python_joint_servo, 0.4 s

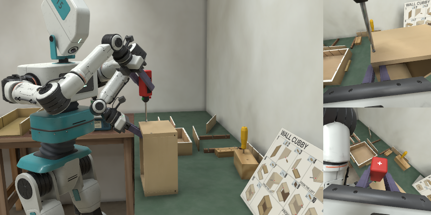R joints 87 18 -54 98 -87 81 -1, 440 96 400, 11 70 -71, 99 -16 0, 42. L joints 114 -9 -126 112 -104 95 156, 448 95 173, 64 51 -57, 63 -78 0, 15. Torso joints 388. Base. Camera 1162 -1036 577, -49 85 -20, 87 50 -2
right.servo_j([1.519, 0.309, -0.938, 1.707, -1.519, 1.406, -0.013])
right.gripper.move(0.042)
left.servo_j([1.996, -0.152, -2.196, 1.953, -1.821, 1.659, 2.727])
left.gripper.move(0.015)
torso.move(0.388)
base.move(0.000, 0.000, 0.000)

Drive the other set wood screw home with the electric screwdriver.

right.servo_j([1.490, 0.314, -0.955, 1.721, -1.549, 1.380, -0.006])
right.gripper.move(0.001)
left.servo_j([1.995, -0.151, -2.198, 1.949, -1.821, 1.658, 2.726])
left.gripper.move(0.000)
torso.move(0.387)
